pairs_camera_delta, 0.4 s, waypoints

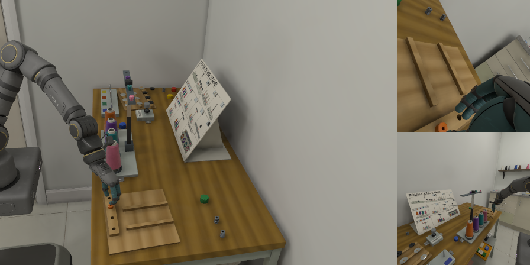R -260 189 1051, -9 86 49, 70 41 -59, 26, tips 12 20 105, 17 58 105, 4 59 106. Base. Camera 780, 10 -86 -51

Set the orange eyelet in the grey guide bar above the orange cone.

position x=-2 y=+25 z=+16 grip=+1 thumb thumb_x=+0 thumb_y=+1 thumb_z=+0 middle middle_x=+0 middle_y=+0 middle_z=+0 | base forward=+0 left=+0 turn_left=+0.0
